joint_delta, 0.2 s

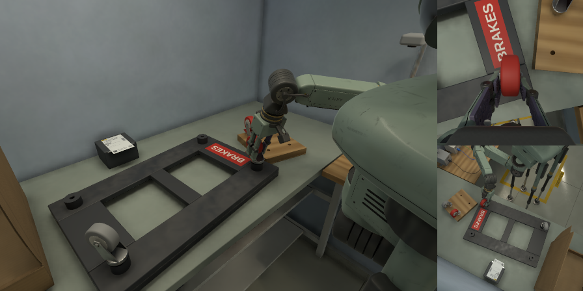R joints 66 107 -63 130 -75 89 -120, 612 39 102, 32 5 -95, 17 -99 0, 33. Torso joints 573. Base. Camera 18 380 511, 82 -29 -50, -34 -94 -1

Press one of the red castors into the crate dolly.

R498493479505488493500467 T498 B500500500
